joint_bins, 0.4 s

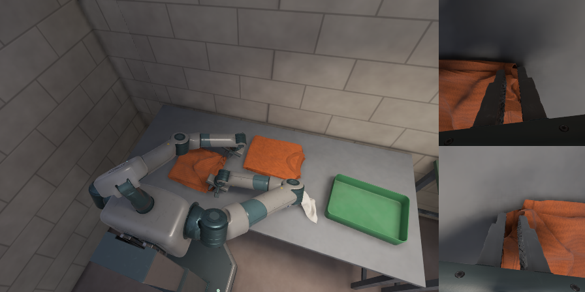R joints 61 41 -98 132 -129 62 -81, 395 -58 37, 6 40 -91, 5 91 41, 18. L joints 72 -13 -97 50 65 -98 63, 641 -71 39, 5 41 -91, -5 -91 -41, 18. Torso joints 773. Base. Camera -121 -423 1342, 52 26 -81, 32 -94 -10

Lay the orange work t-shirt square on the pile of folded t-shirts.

143 119 128 135 143 156 139 60 134 139 137 149 140 134 135 58 128 128 128 128
